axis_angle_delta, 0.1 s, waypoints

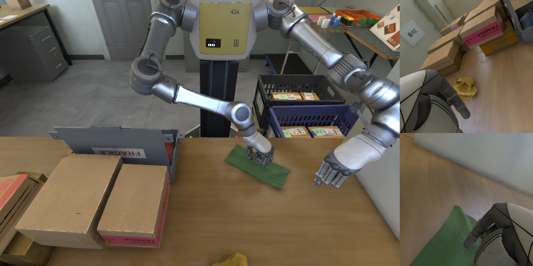R 575 140 34, 0 0 -100, 55 84 0, 25, tips 14 22 134, 16 80 135, 7 47 80, -11 43 71. L 775 250 208, 4 -7 -100, -51 86 -8, 15, tips 15 -28 134, 16 -73 135, 7 -47 80, -11 -43 71. Base. Camera 1099 -71 682, -72 -3 -69, -3 100 -1

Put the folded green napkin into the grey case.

right position: 0.0 0.0 -0.4; rotation: 0.79 -0.20 -0.58 0.2; gripper: 2.5; thumb: 0.0 0.0 0.0; index: 0.0 0.0 0.0; middle: 0.0 0.0 0.0; ring: 0.0 0.0 0.0
left position: 0.1 0.0 0.0; rotation: -0.21 0.18 0.96 0.5; gripper: 1.6; thumb: 0.0 -0.1 0.0; index: 0.0 0.0 0.0; middle: 0.0 0.0 -0.1; ring: 0.0 0.0 -0.1
base: 0.0 0.0 0.0
